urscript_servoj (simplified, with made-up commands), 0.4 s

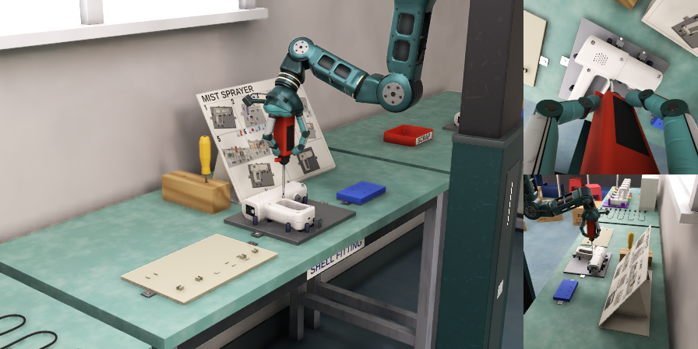R joints -1 -2 115 38 -99 114, 370 72 189, 1 -2 -100, -22 -98 1, 38, tips 0 -23 150, 26 15 151, -25 15 151. Torso joints 820. Base. Camera -481 1586 674, 49 -82 -30, -86 -52 0
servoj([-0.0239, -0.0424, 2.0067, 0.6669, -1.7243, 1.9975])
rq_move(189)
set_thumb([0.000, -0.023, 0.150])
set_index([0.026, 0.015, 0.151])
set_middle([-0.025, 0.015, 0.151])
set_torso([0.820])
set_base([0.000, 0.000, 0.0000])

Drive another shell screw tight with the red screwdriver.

servoj([-0.0233, -0.0470, 1.9776, 0.6651, -1.7002, 1.9779])
rq_move(215)
set_thumb([0.000, 0.002, 0.136])
set_index([-0.011, -0.006, 0.128])
set_middle([0.012, -0.006, 0.127])
set_torso([0.819])
set_base([0.000, 0.000, 0.0001])
